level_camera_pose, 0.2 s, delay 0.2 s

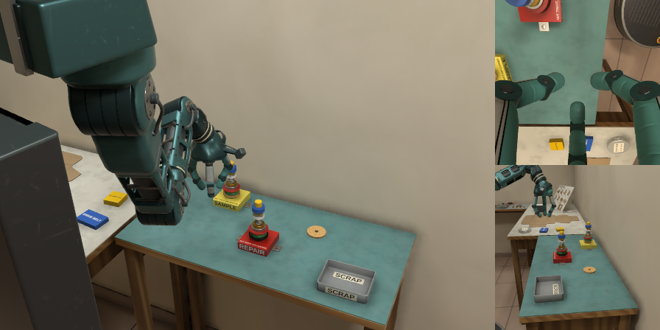R -109 735 1163, 0 100 0, -82 0 -57, 34, tips 0 -25 152, 22 13 153, -22 13 153. Base. Camera 949, -1 50 87, 100 2 0
R473684541500600500418500443034t500500500i500500500m500500500 B500500500

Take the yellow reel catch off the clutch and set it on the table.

R474684541500600500417500444035t500500499 B569495416
